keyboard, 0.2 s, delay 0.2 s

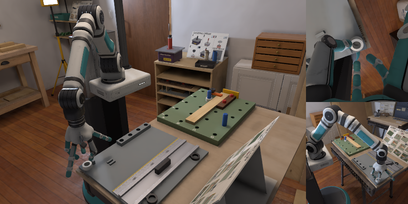R -299 587 706, 0 100 0, -87 -1 48, 44, tips 0 -30 146, 113 -36 129, 18 24 147, -18 24 147, -113 -37 129. Base. Camera 1523, -2 46 89, 100 5 0

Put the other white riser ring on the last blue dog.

> f10 z5
